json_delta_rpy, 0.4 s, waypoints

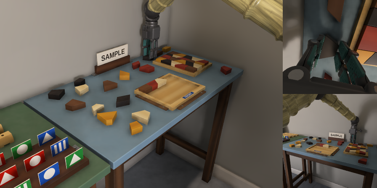R 792 -701 35, 0 0 -100, -89 46 0, 35. Camera 440 600 530, 25 -84 -48, -95 -31 4

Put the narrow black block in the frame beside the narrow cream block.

{"arm": {"position": {"x": -2.2, "y": 3.3, "z": 16.2}, "rotation": {"roll": -0.1, "pitch": -0.1, "yaw": 0.0}, "grip": 0.25}}
